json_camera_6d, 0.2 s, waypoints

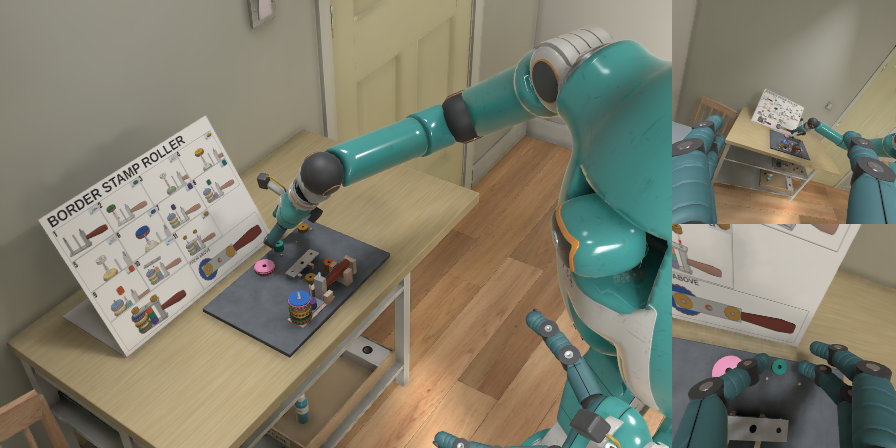R -115 11 1504, -40 40 83, 38 -75 54, 36, tips 0 -24 145, 12 36 146, -12 23 147. L 155 154 762, -68 -36 63, 61 -76 22, 126, tips 0 75 145, 12 -74 147, -12 -74 147. Base. Camera 993, -5 -78 -62
{"right": {"position": [-0.115, 0.011, 1.504], "rotation": [-0.836, -0.528, -0.145, 0.378, -0.748, 0.545], "gripper": 0.036, "thumb": [0.000, -0.024, 0.145], "index": [0.012, 0.036, 0.146], "middle": [-0.012, 0.023, 0.147]}, "left": {"position": [0.155, 0.154, 0.762], "rotation": [-0.398, -0.538, -0.743, 0.611, -0.760, 0.223], "gripper": 0.126, "thumb": [0.000, 0.075, 0.145], "index": [0.012, -0.074, 0.147], "middle": [-0.012, -0.074, 0.147]}, "base": [0.000, 0.000, 0.000]}

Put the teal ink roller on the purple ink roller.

{"right": {"position": [-0.114, 0.020, 1.509], "rotation": [-0.837, -0.528, -0.146, 0.377, -0.749, 0.545], "gripper": 0.037, "thumb": [0.000, -0.024, 0.145], "index": [0.012, 0.035, 0.146], "middle": [-0.012, 0.023, 0.147]}, "left": {"position": [0.155, 0.154, 0.762], "rotation": [-0.398, -0.538, -0.743, 0.611, -0.760, 0.223], "gripper": 0.126, "thumb": [0.000, 0.075, 0.145], "index": [0.012, -0.074, 0.147], "middle": [-0.012, -0.074, 0.147]}, "base": [0.000, 0.000, 0.000]}
